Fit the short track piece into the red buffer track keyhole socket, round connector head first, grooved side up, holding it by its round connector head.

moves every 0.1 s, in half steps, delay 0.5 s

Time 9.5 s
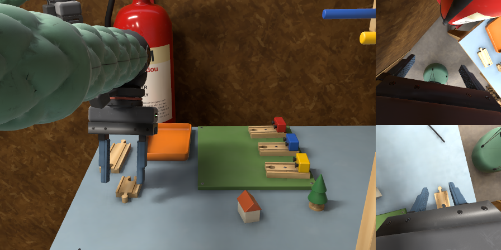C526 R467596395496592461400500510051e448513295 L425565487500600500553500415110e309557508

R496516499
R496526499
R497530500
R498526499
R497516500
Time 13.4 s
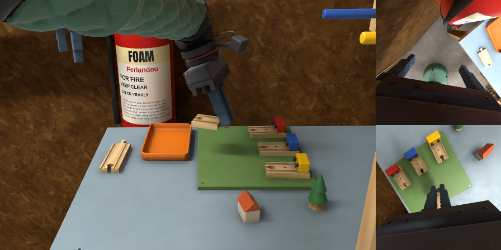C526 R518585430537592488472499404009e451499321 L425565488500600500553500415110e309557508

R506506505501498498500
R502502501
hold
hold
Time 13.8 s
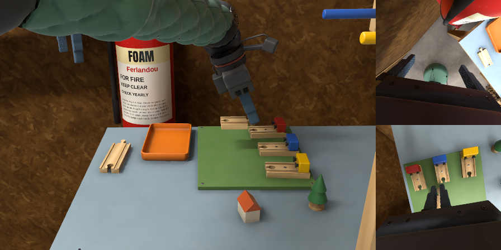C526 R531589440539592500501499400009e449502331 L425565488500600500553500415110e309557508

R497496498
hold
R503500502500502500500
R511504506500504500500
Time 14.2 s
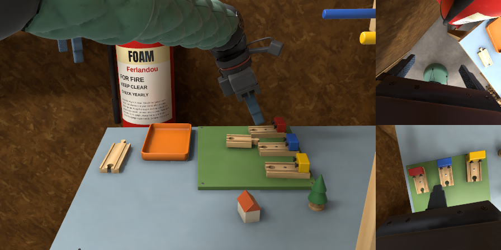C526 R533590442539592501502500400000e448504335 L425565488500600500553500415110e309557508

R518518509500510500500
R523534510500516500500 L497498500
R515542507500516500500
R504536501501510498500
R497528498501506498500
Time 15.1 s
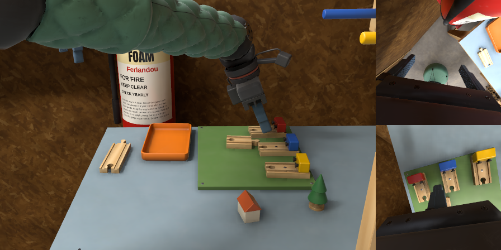C526 R538598444539592497493500400000e444509346 L425565488500600500553500415110e309557508

R477496500
R477496500
R480496500 L498498499
R486492502
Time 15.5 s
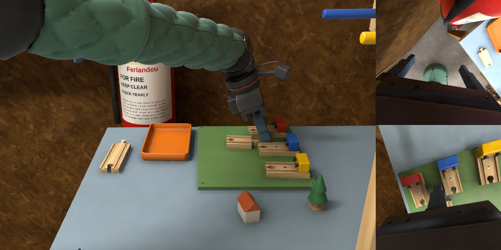C526 R538603444539592496490500400000e443512348 L425565488500600500553500415110e309557508

R493484500500500500524
R491476498
R485468493
R483472492
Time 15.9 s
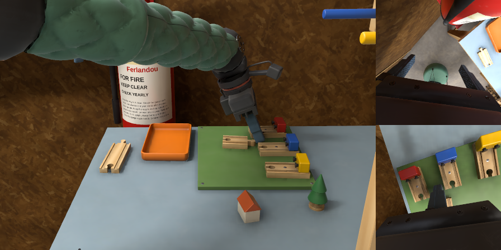C526 R534603444539592496490500400000e444511345 L425565488500600500553500415110e309557508

R483484492
R487494497
R494496498
hold
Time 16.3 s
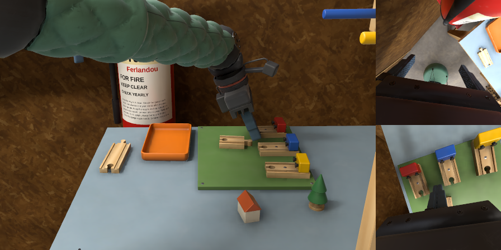C526 R533601444540592496490500400010e445509343 L425565488500600500553500415110e309557508

hold
hold
hold
hold
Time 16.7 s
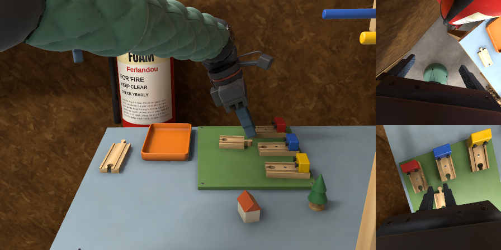C526 R530597443540592496490500400024e446507339 L425565488500600500553500415110e309557508

hold
R498506496500502500500
R499514494500506500500
R499520494
R498516496
R497508498
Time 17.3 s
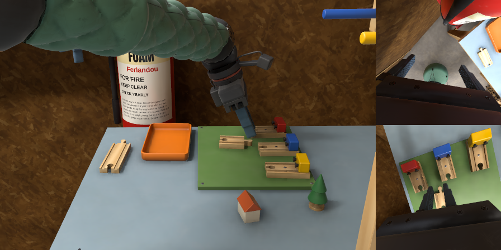C526 R530597443539592496490500400024e446507339 L425565488500600500553500415110e309557508

R496500499
hold
hold
R498496499
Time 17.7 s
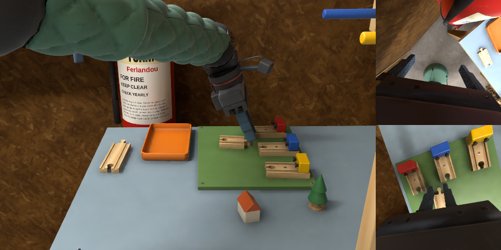C526 R530600443539592495488500401024e446509341 L425565488500600500553500415110e309557508

hold
hold
hold
R498496499500500500494
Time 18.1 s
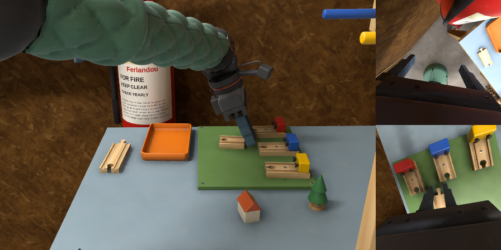C526 R530602443539592495488500401024e445510341 L425565488500600500553500415110e309557508

R498496499500500500476
hold
hold
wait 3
R497488500
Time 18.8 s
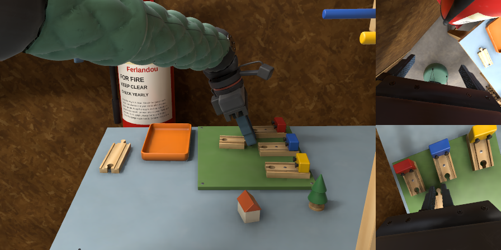C526 R530602443539592495488500401010e445510341 L425565488500600500553500415110e309557508

R499478504
R503468515500496500500
R507468528500490500500
R511476539500484500500
R513486543500482500500
R511494541500486500500
R508500529500492500500
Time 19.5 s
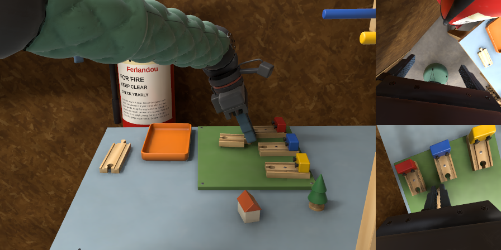C526 R530601443539592495488500401009e445509341 L425565488500600500553500415110e309557508

R504502518
R501502508501498498500
R499500502
hold
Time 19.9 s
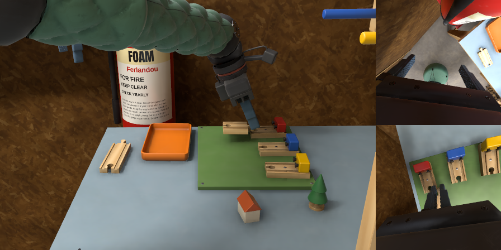C526 R533596451539592499498500400009e444508349 L425565488500600500553500415110e309557508

hold
R497496498
hold
hold
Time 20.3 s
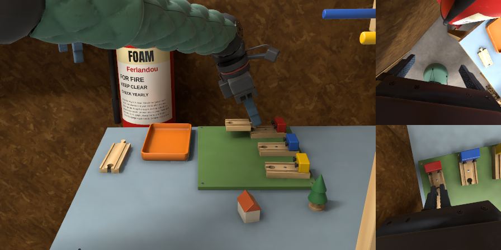C526 R535598456539592501501500400009e441509355 L425565488500600500553500415110e309557508

hold
hold
hold
R498494496
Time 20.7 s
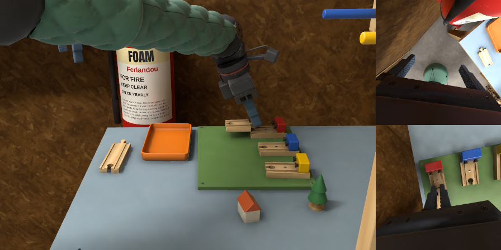C526 R535598456539592501502500400009e441510356 L425565488500600500553500415110e309557508

R499494494
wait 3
R495498496500498500500
R495500496
R497504498500498500500
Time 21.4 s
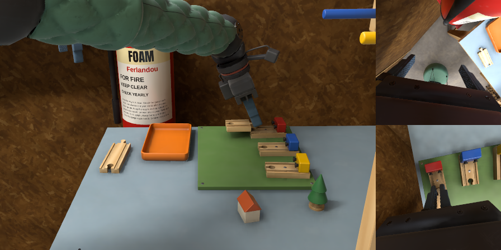C526 R535598456539592501502500400009e441510355 L425565488500600500553500415110e309557508

R497506498
R497506498
R498504496
hold
hold
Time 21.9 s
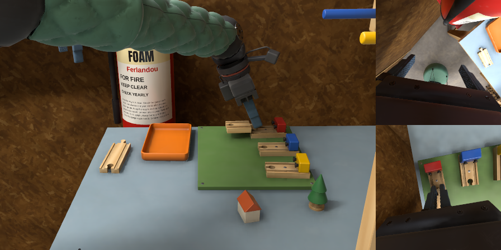C526 R535599456539592501503500400009e441510355 L425565488500600500553500415110e309557508

hold
R497494498500500500511
hold
hold
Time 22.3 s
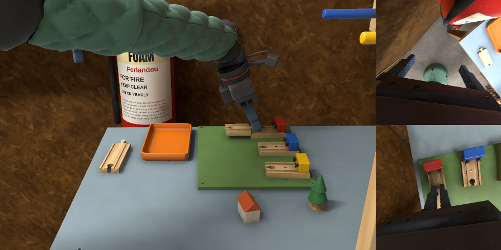C526 R535601456539592502503500400009e440511356 L425565488500600500553500415110e309557508

hold
R497488498500500500530
R497474498
R497450498
R498426496
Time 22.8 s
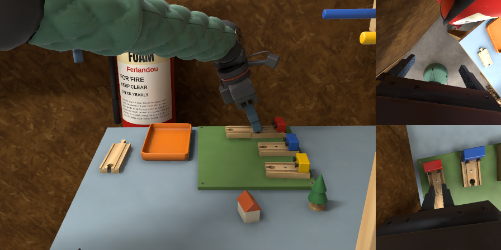C526 R535601456539592501503500400020e440511356 L425565488500600500553500415110e309557508

R498416496
R497418498
R497436498500500500500
R498456499
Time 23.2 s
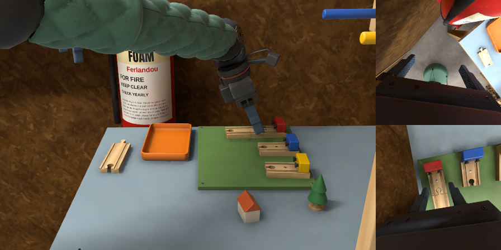C526 R535599456539592501503500400050e441510356 L425565488500600500553500415110e309557508

R496478499
hold
R498494499
hold
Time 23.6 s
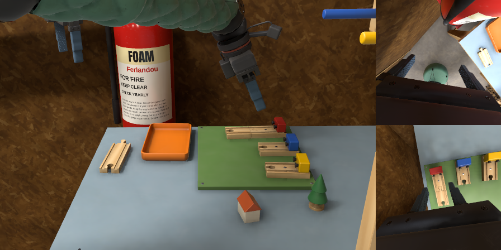C526 R535584456539592501503500400050e444502351 L425565488500600500553500415110e309557508

R497494498
hold
hold
R496496499
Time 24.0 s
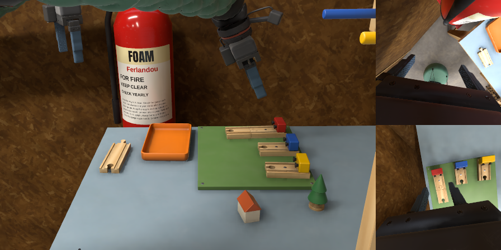C526 R535578456539592501503500400050e445499350 L425565488500600500553500415110e309557508

hold
hold
hold
hold
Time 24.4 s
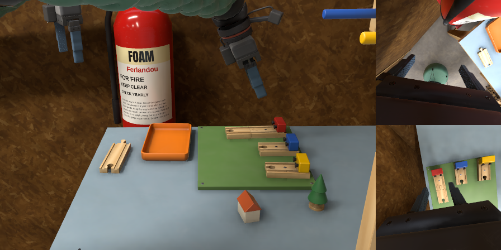C526 R535578456539592501503500400050e445499349 L425565488500600500553500415110e309557508

hold
hold
hold
hold
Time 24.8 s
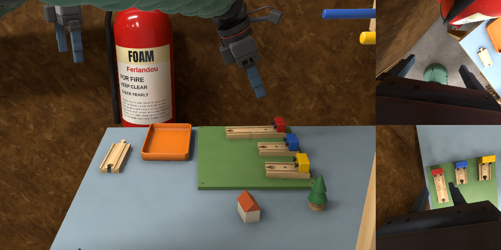C526 R535578456539592501503500400050e445499350 L425565488500600500553500415110e309557508

hold
hold
hold
hold
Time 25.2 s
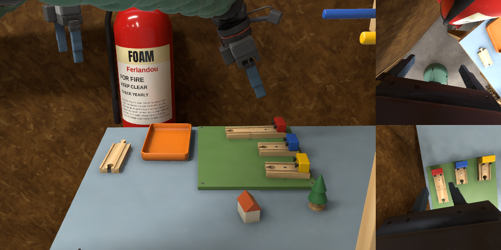C526 R535578456539592501503500400050e445499350 L425565488500600500553500415110e309557508

hold
